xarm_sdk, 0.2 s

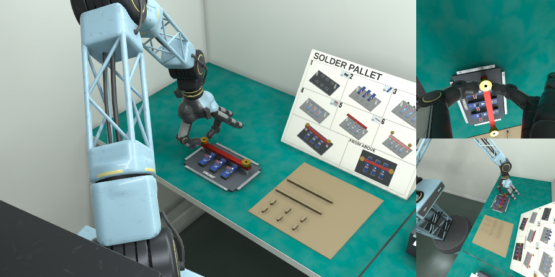R 738 299 51, 10 -6 -99, 90 -41 12, 23, tips 0 -25 157, 30 124 157, 0 22 160, -30 117 164. Camera -319 -404 1022, 67 43 -61, 50 -86 -6
arm.set_servo_cartesian([737.8, 299.2, 51.4, 173.2, 0.5, 65.3])
arm.set_gripper_position(129)
arm.move_thumb(0.0, -24.7, 157.3)
arm.move_index(30.3, 124.4, 157.3)
arm.move_middle(0.0, 21.8, 160.2)
arm.move_ring(-30.3, 116.8, 163.7)

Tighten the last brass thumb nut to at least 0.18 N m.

arm.set_servo_cartesian([738.5, 299.2, 52.2, 173.5, 0.2, 90.8])
arm.move_thumb(0.0, -24.5, 157.4)
arm.move_index(30.3, 124.7, 157.0)
arm.move_middle(0.0, 21.9, 160.1)
arm.move_ring(-30.3, 120.5, 160.2)
